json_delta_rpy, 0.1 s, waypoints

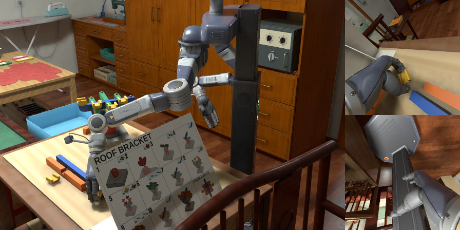R 85 -81 763, -42 90 -13, -31 -27 -91, 96, tips 15 -12 123, 21 106 124, 4 106 125, -13 107 122, -28 104 102. L 284 771 830, -1 2 -100, 35 -94 -2, 45, tips 15 -16 125, 24 -77 126, 7 -76 125, -10 -40 66, -21 -39 59. Base. Camera -324 1762 1606, 28 -87 -40, -95 -30 -3

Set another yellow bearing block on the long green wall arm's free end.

{"right": {"position": {"x": 0.3, "y": -0.8, "z": -0.1}, "rotation": {"roll": 0.0, "pitch": -0.1, "yaw": 0.1}, "thumb": {"thumb_x": -0.1, "thumb_y": 0.1, "thumb_z": 0.0}}, "left": {"position": {"x": -0.2, "y": 0.7, "z": -2.7}, "rotation": {"roll": 0.1, "pitch": 0.0, "yaw": 0.0}, "grip": 0.48, "thumb": {"thumb_x": 0.1, "thumb_y": -0.1, "thumb_z": 0.0}, "index": {"index_x": 0.0, "index_y": -0.8, "index_z": -0.1}, "ring": {"ring_x": 0.0, "ring_y": 0.0, "ring_z": 0.2}, "little": {"little_x": 0.3, "little_y": -0.1, "little_z": -0.7}}, "base": {"forward": -0.2, "left": 0.6, "turn_left": -0.1}}
